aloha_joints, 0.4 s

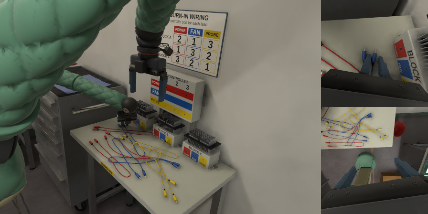R joints -18 136 34 132 128 -67 44, 530 -232 1220, 0 0 -100, 20 -98 0, 110. L joints 74 42 -94 103 -131 102 -48, 784 268 819, 20 52 -83, 93 -36 0, 20. Torso joints 678. Base. Camera 69 -782 1476, 64 66 -39, 74 -67 6
[1.286, 0.733, -1.635, 1.796, -2.287, 1.775, -0.846, 0.19, -0.317, 2.379, 0.585, 2.302, 2.241, -1.172, 0.764, 1.00, 0.678, 0.000, 0.000, 0.000]

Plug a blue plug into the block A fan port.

[1.284, 0.731, -1.636, 1.794, -2.289, 1.772, -0.845, 0.00, -0.317, 2.379, 0.585, 2.302, 2.241, -1.172, 0.764, 1.00, 0.678, 0.000, 0.000, 0.000]
